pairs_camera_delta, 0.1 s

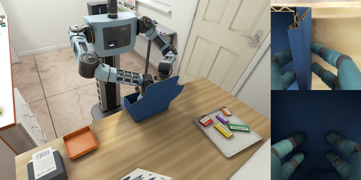R 51 121 951, -5 75 66, 80 -37 48, 35, tips 18 -26 131, 19 25 131, -19 26 131, -19 -29 131. L 178 51 1019, 2 83 55, 86 -30 41, 7, tips 19 -2 129, 19 -25 130, -19 -25 130, -19 -2 129. Base. Camera 1513, 5 -75 -66

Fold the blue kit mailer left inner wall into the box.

R: position x=-1 y=+4 z=+7 rotation rx=+0.2 ry=-0.2 rz=+0.0 grip=+9 thumb thumb_x=+0 thumb_y=-1 thumb_z=+0 index index_x=+0 index_y=+8 index_z=+1 middle middle_x=+0 middle_y=+7 middle_z=+1 ring ring_x=+0 ring_y=+2 ring_z=+0 | L: position x=+0 y=+1 z=-19 rotation rx=-15.0 ry=+5.0 rz=-7.7 grip=-1 thumb thumb_x=+0 thumb_y=-1 thumb_z=-1 index index_x=+0 index_y=-2 index_z=+0 middle middle_x=+0 middle_y=-2 middle_z=+0 ring ring_x=+0 ring_y=-1 ring_z=-1 | base forward=+0 left=+0 turn_left=+0.0
